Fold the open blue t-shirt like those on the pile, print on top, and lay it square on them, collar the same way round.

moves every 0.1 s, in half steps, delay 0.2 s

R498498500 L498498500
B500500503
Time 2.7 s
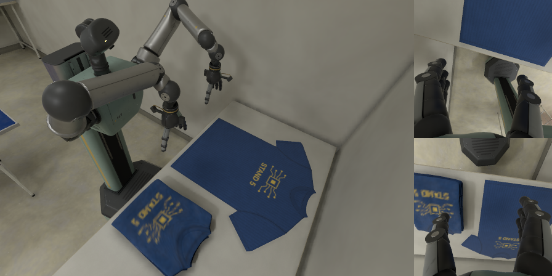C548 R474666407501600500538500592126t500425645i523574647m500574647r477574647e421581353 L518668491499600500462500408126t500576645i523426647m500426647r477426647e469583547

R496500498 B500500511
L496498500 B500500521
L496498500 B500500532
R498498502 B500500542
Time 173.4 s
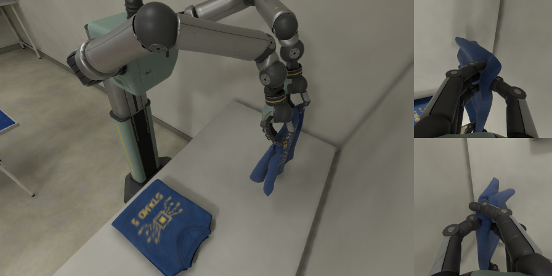C548 R568626369534591478424541550004t500495642i523486639m500517647r477508645e469544371 L592627408534591478576459450006t500513645i523497646m500490647r477497646e544548493

B494431500
B494429500
B493428500
B493431500
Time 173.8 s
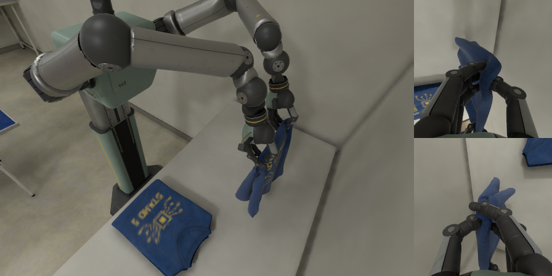C548 R549626345534591478424541550004t500495642i523486639m500517647r477508645e450544347 L573627384534591478576459450006t500513645i523497646m500490647r477497646e525548469

B494432499
B494433500
B494438500
B495442500
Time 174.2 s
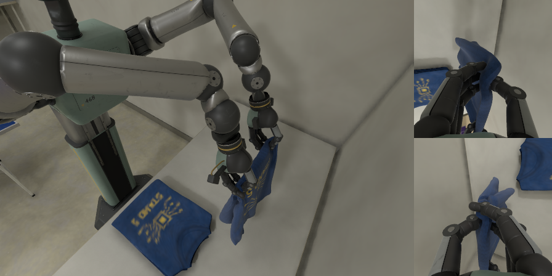C548 R529626321534591478424541550004t500495642i523486639m500517647r477508645e431544323 L554627359534591478576459450006t500513645i523497646m500490647r477497646e506548445

B495446500
B496451500
B496456499
B497463500
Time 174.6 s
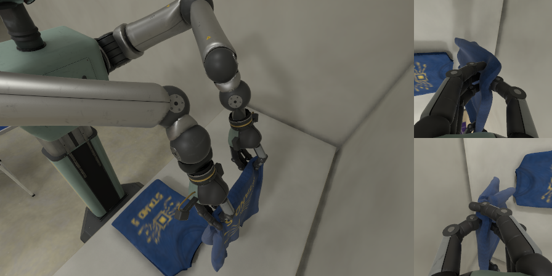C548 R514626302534591478424541550004t500495642i523486639m500517647r477508645e416544305 L539627340534591478576459450006t500513645i523497646m500490647r477497646e491548427

L498498504 B497471500
B498477500
B498485500
B499492500
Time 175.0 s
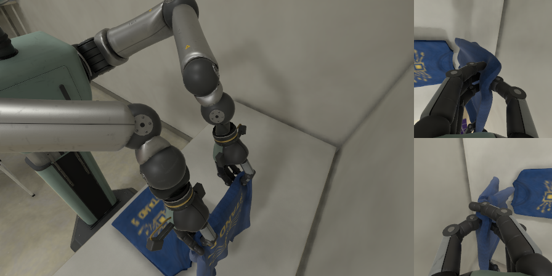C548 R505626291535591478424541550004t500495642i523486639m500517647r477508645e408544294 L530627329535591478576459450006t500513645i523497646m500490647r477497646e483548416

hold
hold
hold
hold
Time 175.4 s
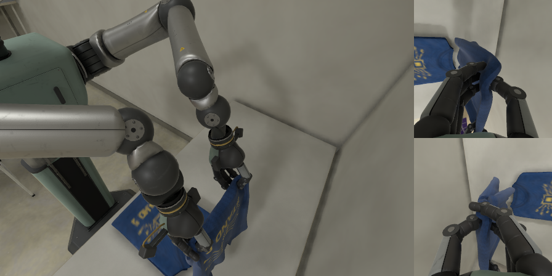C548 R505626290534591478424541550004t500495642i523486639m500517647r477508645e406544292 L529627328534591478576459450006t500513645i523497646m500490647r477497646e481548414

hold
hold
hold
hold
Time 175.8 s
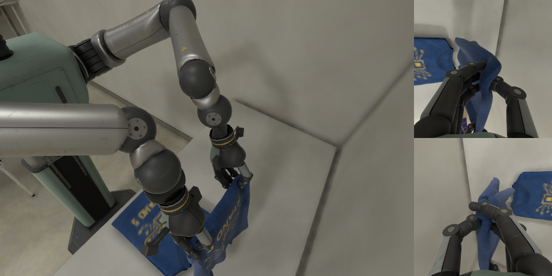C548 R505626290534591478424541550004t500495642i523486639m500517647r477508645e406544293 L529627329534591478576459450006t500513645i523497646m500490647r477497646e481548414

hold
hold
hold
hold
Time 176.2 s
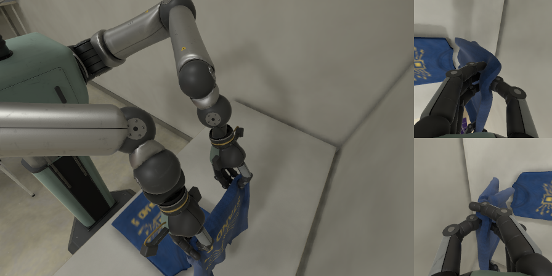C548 R505626290534591478424541550004t500495642i523486639m500517647r477508645e406544292 L529627329534591478576459450006t500513645i523497646m500490647r477497646e481548414

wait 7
R498500496 L498500496
R500502492498500498500 L500502492498500498500
R503506486 L505506486498500496500
R505510480498500496500 L509510483
R508512474498500494500 L511512477498498496500
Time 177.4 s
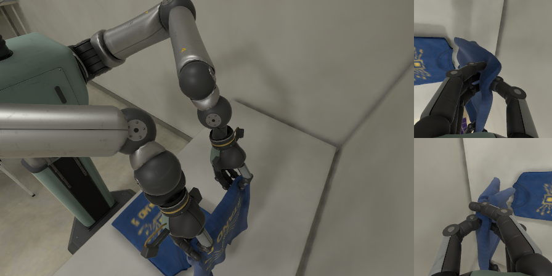C548 R505627289535591477424542550004t500495642i523486639m500517647r477508645e407545292 L530628327535591477576458450006t500513645i523497646m500490647r477497646e482548413

R508514472498500494500 L512512475496498494500
R508516472498500494500 L510514475496500494500
R507516476498500496500e509532483 L509516479
R503522486498500496500e511534483 L507522488498500496500
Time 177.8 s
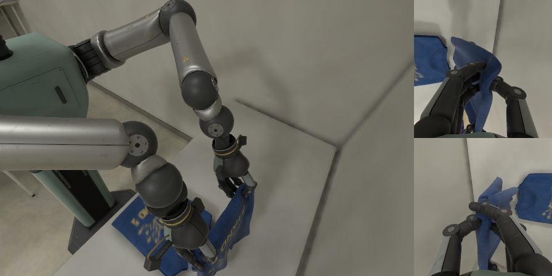C548 R508630284537590476425544549004t500495642i523486639m500517647r477508645e407547290 L533630323538590477575456451006t500513645i523497646m500490647r477497646e482550409

R500530496 L502530496
R498532500498500498500 L500532502498500498500
R498532500 L500532502498500498500
R498534500498500498500 L500532500
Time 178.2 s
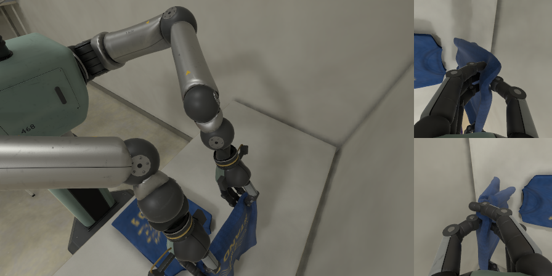C548 R510636281540588476426547549004t500495642i523486639m500517647r477508645e409553287 L535637319540588476574453451006t500513645i523497646m500490647r477497646e483555406

R498534498 L498532500498500498500
R490532501 L492530506
R481526509 L483526511
R475518515 L477518515
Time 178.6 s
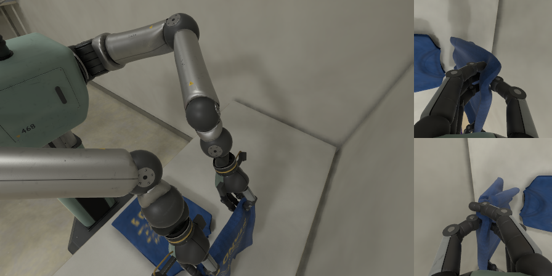C548 R510644281540588475427548548004t500495642i523486639m500517647r477508645e410557285 L535644320541588475573452452006t500513645i523497646m500490647r477497646e485559407

R473512516 L473514516
R471506518500500500500 L471506518
R469502518502500502500 L469502520502500502500e500494508
R469500518 L471500520e499492510
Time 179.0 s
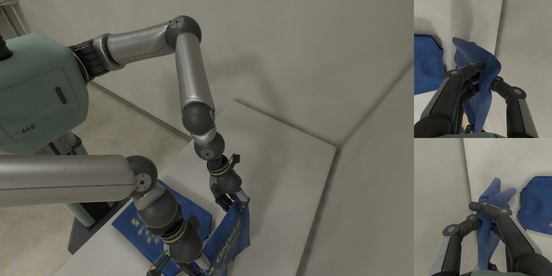C548 R505648284541588475427548548004t500496642i523486639m500517647r477508645e408556283 L530649322541588475573452452006t500513645i523497646m500490647r477497646e486559410

R467500518 L469500518e499494510
R467502518502500502500 L469500520502500502500
R467500520 L469498520
R469500520 L469498520
